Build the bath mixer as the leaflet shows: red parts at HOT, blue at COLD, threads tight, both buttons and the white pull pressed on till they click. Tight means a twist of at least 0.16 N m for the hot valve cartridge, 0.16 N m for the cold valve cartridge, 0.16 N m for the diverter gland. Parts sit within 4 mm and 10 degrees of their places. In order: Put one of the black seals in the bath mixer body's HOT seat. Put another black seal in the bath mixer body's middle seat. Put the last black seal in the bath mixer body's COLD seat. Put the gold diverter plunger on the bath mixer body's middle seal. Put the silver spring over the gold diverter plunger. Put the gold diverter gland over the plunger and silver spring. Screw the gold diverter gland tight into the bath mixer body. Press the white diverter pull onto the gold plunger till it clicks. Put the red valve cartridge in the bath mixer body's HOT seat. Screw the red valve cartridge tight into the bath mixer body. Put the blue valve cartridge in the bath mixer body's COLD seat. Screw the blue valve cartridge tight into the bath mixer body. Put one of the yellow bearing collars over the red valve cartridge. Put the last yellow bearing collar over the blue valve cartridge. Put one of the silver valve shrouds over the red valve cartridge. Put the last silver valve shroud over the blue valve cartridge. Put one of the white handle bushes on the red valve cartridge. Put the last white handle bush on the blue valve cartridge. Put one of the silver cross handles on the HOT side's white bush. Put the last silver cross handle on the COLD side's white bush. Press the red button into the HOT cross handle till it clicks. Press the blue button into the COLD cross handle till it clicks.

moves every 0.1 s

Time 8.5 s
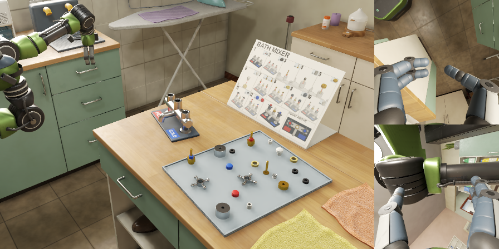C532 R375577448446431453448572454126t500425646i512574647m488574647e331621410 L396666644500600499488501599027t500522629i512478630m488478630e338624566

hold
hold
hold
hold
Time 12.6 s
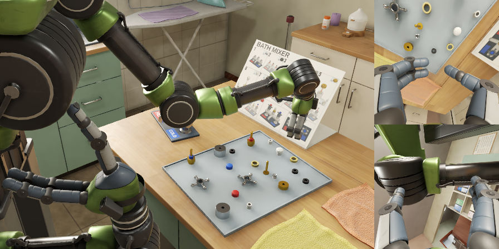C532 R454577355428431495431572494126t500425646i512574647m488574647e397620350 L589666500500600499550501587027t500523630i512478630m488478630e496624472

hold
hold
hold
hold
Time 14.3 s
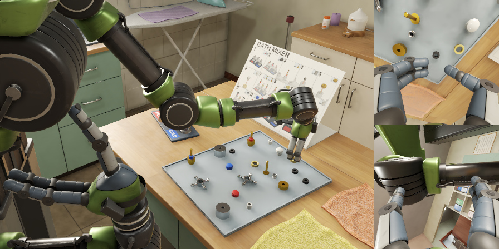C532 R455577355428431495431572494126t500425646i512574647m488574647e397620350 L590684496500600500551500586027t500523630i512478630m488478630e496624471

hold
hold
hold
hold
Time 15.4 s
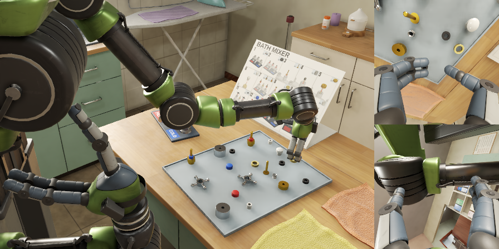C532 R455577355428431495431572494126t500425646i512574647m488574647e397620350 L591684496500600500551500586027t500523630i512478630m488478630e496624471

L489499512
L481499522
L477502528
L478514526
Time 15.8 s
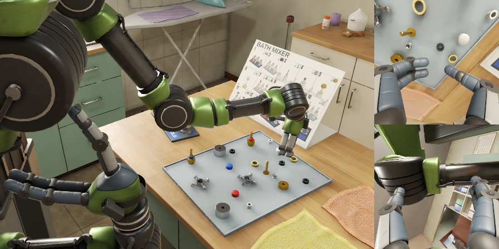C532 R455577355428431495431572494126t500425646i512574647m488574647e397620350 L585685503500600500551500586027t500523630i512478630m488478630e491627473

L484528519
L491537510
L496537504
L499529500500501500500
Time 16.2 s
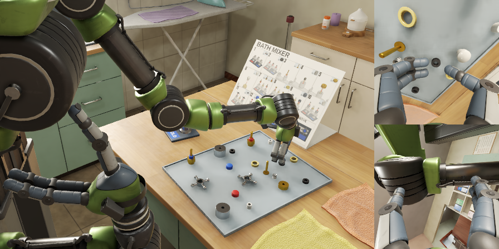C532 R455577355428431495431572494126t500425646i512574647m488574647e397620350 L582697507500600500551500586027t500523630i512478630m488478630e489628474

L499520499
L499510499
hold
hold
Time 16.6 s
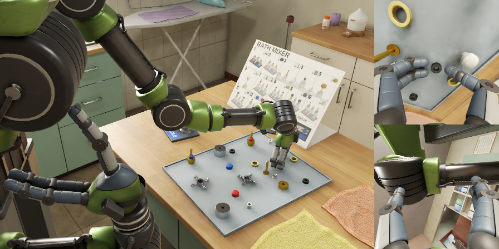C532 R454577355428431495431572494126t500425646i512574647m488574647e397620350 L582701507500600500552500586027t500523630i512478630m488478630e490628474

hold
hold
L499500500
L499501500
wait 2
L499500500
hold
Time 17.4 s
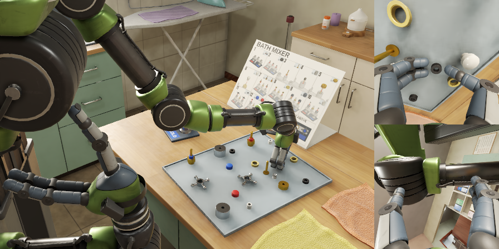C532 R455577355428431495431572494126t500425646i512574647m488574647e397620350 L582701507500600500552500586027t500523629i512478630m488478630e490628474

Lt500501500
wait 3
L499500500
hold
hold
L501501500
L502501499
hold
Lt500502501
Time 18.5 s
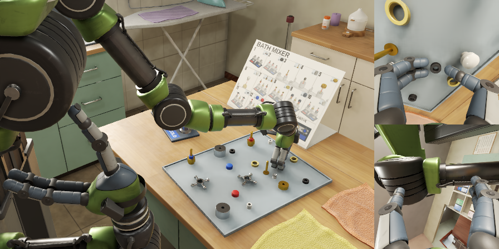C532 R455577355428431495431572494126t500425646i512574647m488574647e397620350 L583701507500600500552500586027t500523629i512478630m488478630e491627474

hold
hold
Lt500496501i500505500m500505500
hold
Lt500495500i500505500m500505500
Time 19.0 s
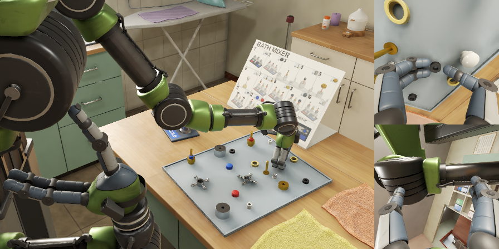C532 R455577355428431495431572494126t500425646i512574647m488574647e397620350 L583701507500600500552499586020t500520629i512482630m488482630e491627474

Lt500495500i500505500m500505500
Lt500495500i500505500m500505500
Lt500496500i500505500m500505500
Lt500500501i500505500m500505500
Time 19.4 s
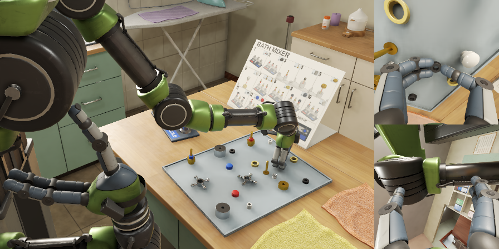C532 R454577355428431495431572494126t500425646i512574647m488574647e397620350 L583701507500600500552500586011t500515629i512487631m488487631e491627474

Lt500499499i500501499m500501499
Lt500497498i500502498m500501498
Lt500495497i500502498m500502498
Lt500496498
hold
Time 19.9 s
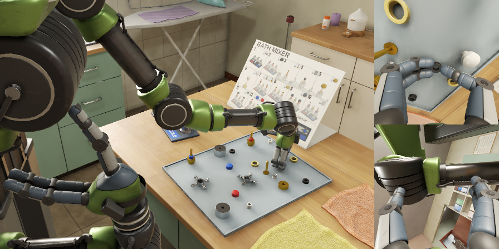C532 R455577355428431495431572494126t500425646i512574647m488574647e397620350 L583701507500600500552500586011t500515628i512487630m488487630e491627474

L498499500i500503499
L499497500
L499492500
L499483500
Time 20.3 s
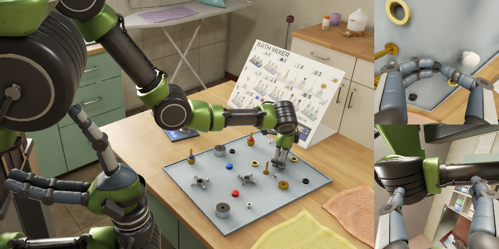C532 R455577355428431495431572494126t500425646i512574647m488574647e397620350 L583701507500600500552500586011t500515628i512487631m488487630e491627474

L495473504
L488462510
L477460520500498500500
L464467530499494500500
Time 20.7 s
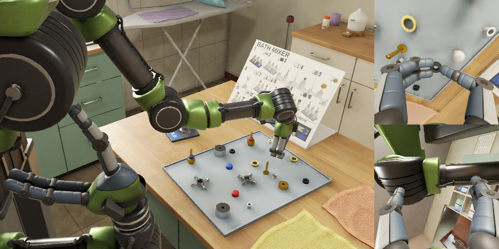C532 R455577355428431495431572494126t500425646i512574647m488574647e397620350 L579690510500600500551500586010t500514628i512487631m488487630e486630475

L455477539499492501500
L450484543499491501500
L450487544500492501500
L449488544500493500500
